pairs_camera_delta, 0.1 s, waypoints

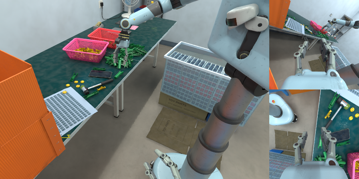R -92 -171 1092, -18 93 32, -95 -24 18, 45. L 57 216 533, -49 -52 70, 73 -68 1, 40. Camera 744, 5 -77 -64

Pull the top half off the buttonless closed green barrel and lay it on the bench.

R: position x=-19 y=-66 z=+68 rotation rx=+22.6 ry=+7.7 rz=+6.9 | L: position x=-21 y=-48 z=+69 rotation rx=+5.2 ry=+9.6 rz=+1.4
